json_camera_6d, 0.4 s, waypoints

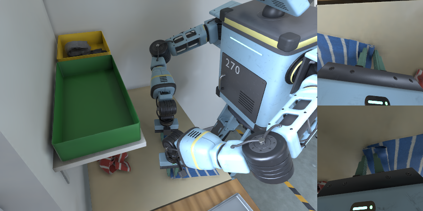R 34 169 971, -2 76 65, 100 -4 7, 20. L 59 292 828, 0 76 65, -100 6 -7, 20. Base. Camera 1553, 1 -76 -65
{"right": {"position": [0.034, 0.169, 0.971], "rotation": [-0.085, -0.644, 0.760, 0.996, -0.044, 0.075], "gripper": 0.020}, "left": {"position": [0.059, 0.292, 0.828], "rotation": [0.096, 0.646, -0.758, -0.995, 0.062, -0.074], "gripper": 0.020}, "base": [0.000, 0.000, 0.000]}

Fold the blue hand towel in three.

{"right": {"position": [0.039, 0.172, 0.974], "rotation": [-0.086, -0.645, 0.760, 0.996, -0.047, 0.073], "gripper": 0.010}, "left": {"position": [0.064, 0.294, 0.829], "rotation": [0.102, 0.645, -0.757, -0.995, 0.066, -0.078], "gripper": 0.010}, "base": [0.000, 0.000, 0.000]}
